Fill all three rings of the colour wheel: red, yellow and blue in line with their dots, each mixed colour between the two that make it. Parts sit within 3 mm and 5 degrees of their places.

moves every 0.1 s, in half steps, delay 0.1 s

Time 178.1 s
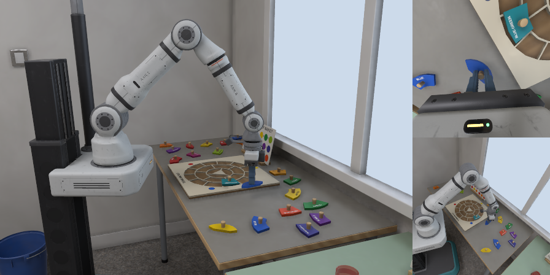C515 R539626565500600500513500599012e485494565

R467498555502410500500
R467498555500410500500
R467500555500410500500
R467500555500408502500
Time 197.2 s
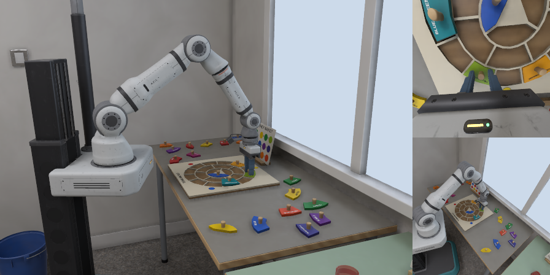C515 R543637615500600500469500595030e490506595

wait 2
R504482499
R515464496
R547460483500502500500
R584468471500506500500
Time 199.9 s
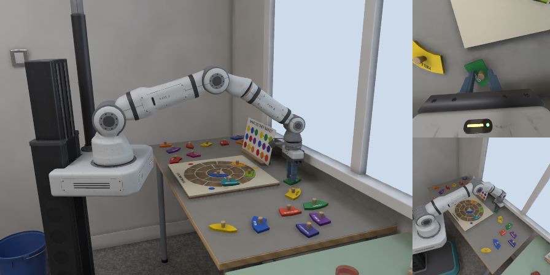C515 R585638602500600500480500598030e507534585

R500500500500500500470
hold
hold
hold
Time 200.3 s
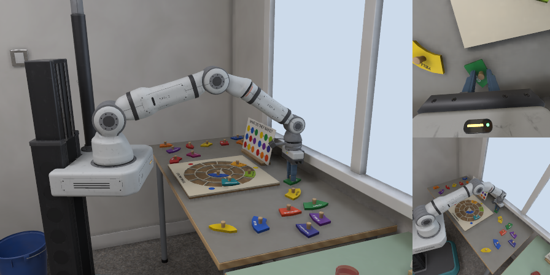C515 R585639602500600500480500598019e507534585

hold
hold
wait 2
R498482500
R494464501
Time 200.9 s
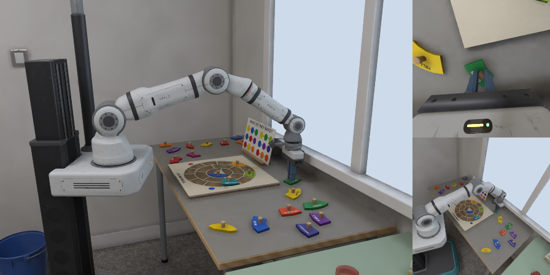C515 R585639602500600500480500598013e507534585

R470446499
R441442499
R411454500500496500500
R389474500500494502500
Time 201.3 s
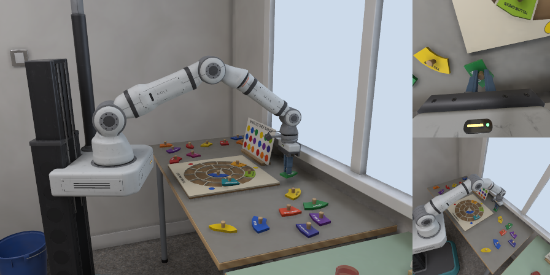C515 R579629602500600500480500598013e502522585

R379490498500490502500
R379496496500488502500
R381506497500490502500
R391514498500492502500
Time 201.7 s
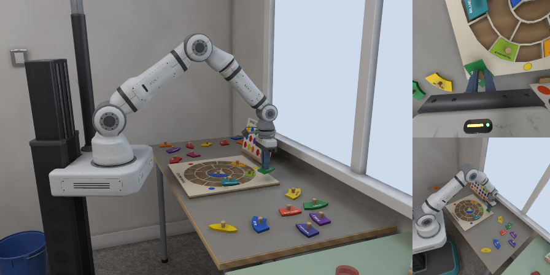C515 R552626601500600500473500596013e488500585

R417522499
R448528498500498500500
R474528500
R490524500
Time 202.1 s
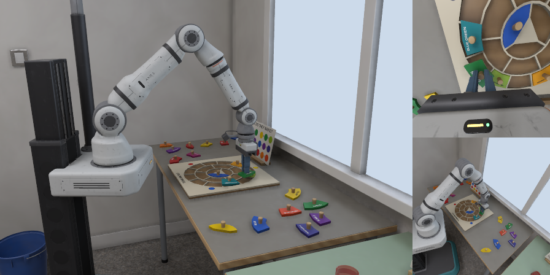C515 R537630600500600500470500595013e485497586

R498516500
R500510500
hold
hold
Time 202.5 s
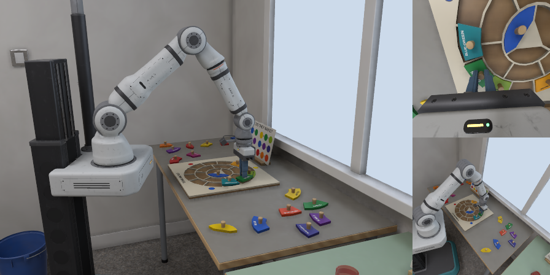C515 R536634600500600500470500595013e486499586

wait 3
R500502500
R500504498
R500506498
R500506500
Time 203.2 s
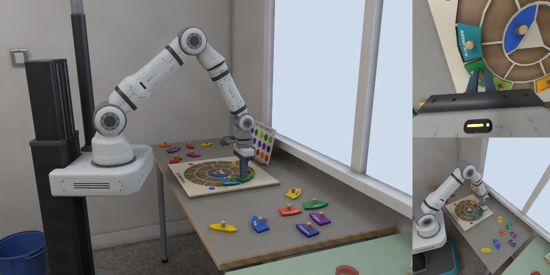C515 R536635600500600500470500595013e487499587

R500508502
R500508500
hold
hold
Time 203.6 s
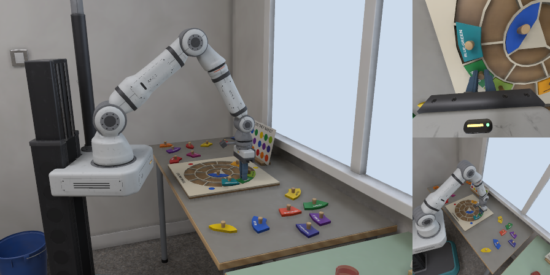C515 R536637600500600500470500595013e488500587

hold
R498500500500500500517
hold
hold
hold
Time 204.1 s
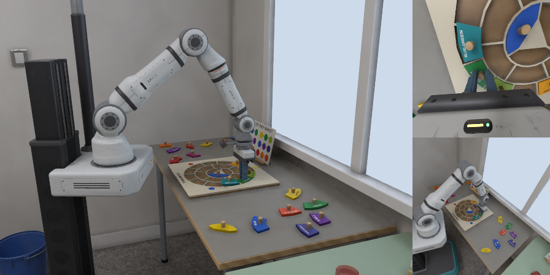C515 R536637600500600500470500595026e488500587

hold
hold
R504482499
R511466494
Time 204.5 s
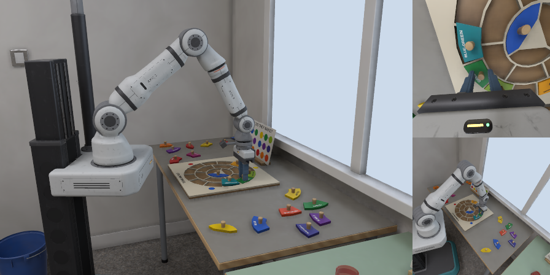C515 R535637600500600500470500595030e488500587

R537460474500502500500
R565468452500506500500
R590480436500514500500
R599492429500522500500
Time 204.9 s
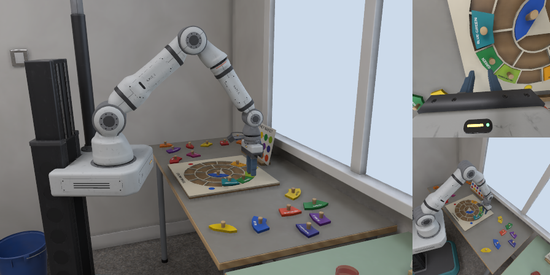C515 R545629593500600500473500596030e487499582

R603498426500528500500
R601502425500528500500
R592502432500524500500
R580502442498518500500
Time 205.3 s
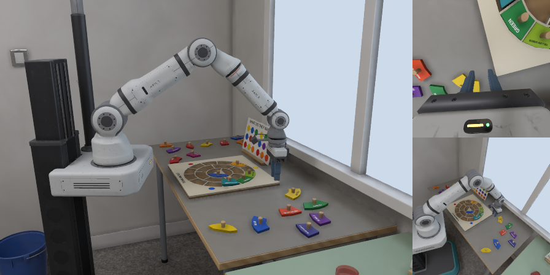C515 R567629578499600500492500600030e496509573

R557502459498510498500
R539504472500504498500
R523504483
R514506490
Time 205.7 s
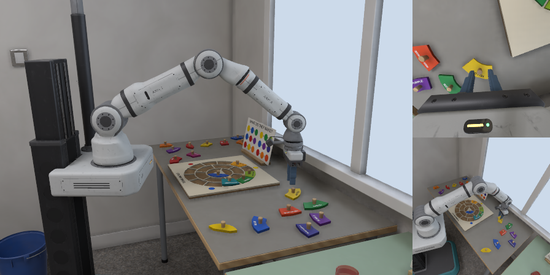C515 R579629570500600500499500600030e502518568

R505504497
hold
hold
R502510500
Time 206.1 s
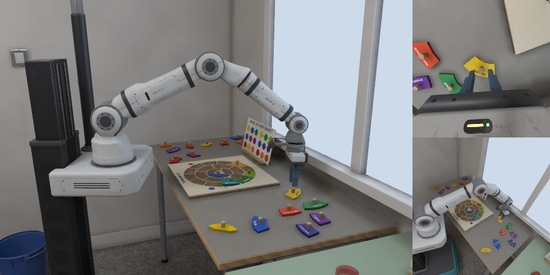C515 R580630569500600500498500600030e503520567

R504522501
R502532500
R502536500
R500532500
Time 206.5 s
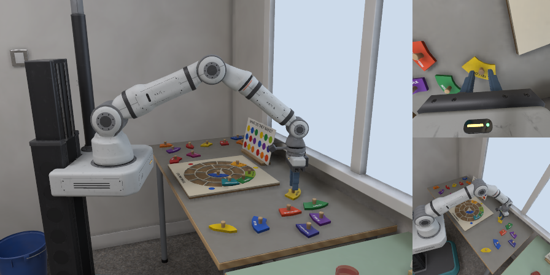C515 R580636569500600500498500600030e505524567

R500520500
R500508500
hold
hold
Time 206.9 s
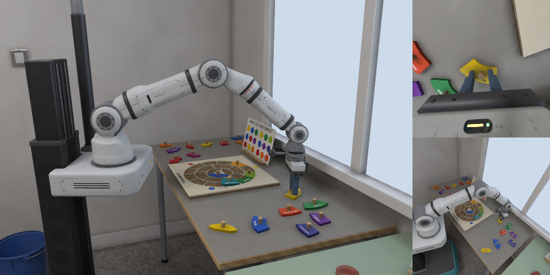C515 R580639569500600500498500600030e506526567

R500500500500500500470
hold
hold
hold
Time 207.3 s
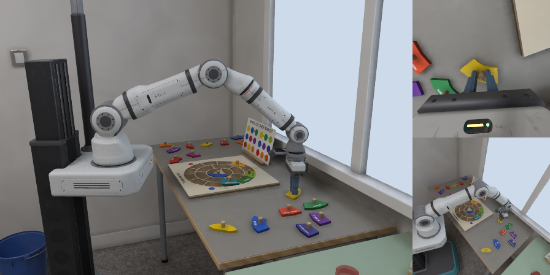C515 R581639569500600500498500600015e506526567

hold
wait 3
R498482500
R495464505
R480446523
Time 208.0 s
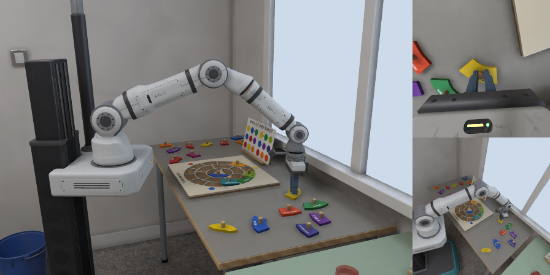C515 R580638569500600500498500600013e505526567

R462442546500496500500
R442454572498488500500
R429474588500478500500
R422490595500466502500
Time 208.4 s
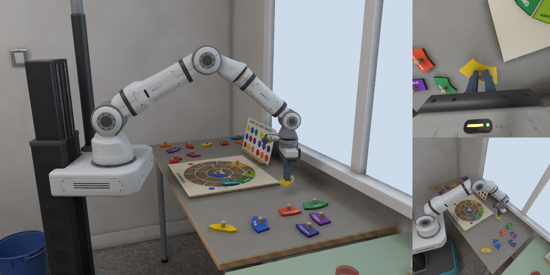C515 R573627578500600500495500600013e499513572

R422496595500456502500
R420500594500452500500
R419500596502450500500
R421498597502450502500
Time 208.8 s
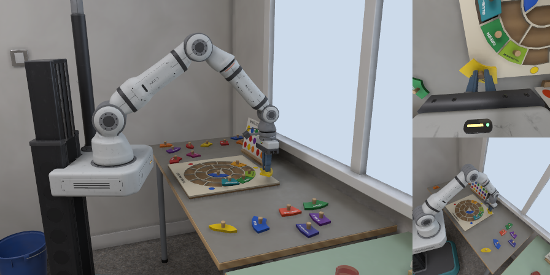C515 R556626598500600499466501594013e491504584

R424500595500452502500
R424506591500460500500
R429512586502470500500
R445522564502482502500
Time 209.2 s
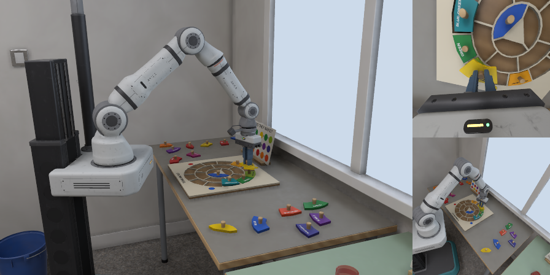C515 R539627618500600499436501577013e483499595

R465528541500492500500
R483528519500498500500
R492522509
R499516504
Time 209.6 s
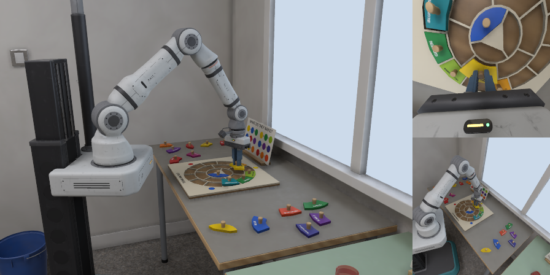C515 R531632628500600499430501571013e481500602

R500510500
hold
hold
R500500500
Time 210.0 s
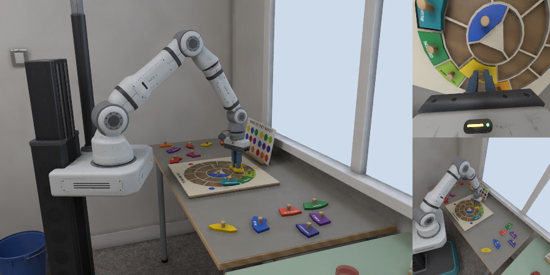C515 R530635628500600500430500571013e482502603

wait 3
R500502500
R500504500
R500506500
R500508500
